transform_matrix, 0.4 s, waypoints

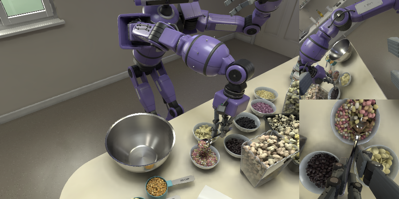R 784 -231 112, 1 -13 -99, -100 -9 0, 9. L 493 113 437, -4 -92 -38, -89 21 -41, 128. Camera 1134 -733 721, -68 39 -62, 54 84 -6
right matrix: 0.093 -0.996 0.012 0.784 -0.987 -0.094 -0.132 -0.231 0.132 0.001 -0.991 0.112; gripper: 0.009
left matrix: -0.458 -0.888 -0.043 0.493 -0.318 0.209 -0.925 0.113 0.830 -0.410 -0.378 0.437; gripper: 0.128

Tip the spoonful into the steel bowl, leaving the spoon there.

right matrix: -0.005 -1.000 0.000 0.768 -0.991 0.005 -0.136 -0.261 0.136 -0.001 -0.991 0.150; gripper: 0.000
left matrix: -0.459 -0.888 -0.043 0.493 -0.318 0.209 -0.925 0.113 0.830 -0.410 -0.379 0.437
